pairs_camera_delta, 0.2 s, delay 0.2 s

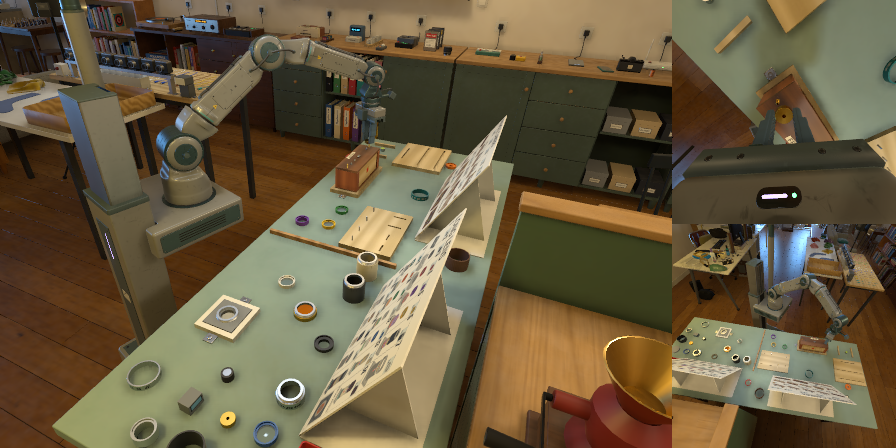R 116 -307 1491, -2 84 54, 58 45 -68, 25. Base. Camera 680, 2 -84 -54

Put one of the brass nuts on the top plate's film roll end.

position x=+3 y=-3 z=+7 rotation rx=+0.3 ry=+0.3 rz=-0.5 grip=-25 | base forward=+0 left=+0 turn_left=+0.0
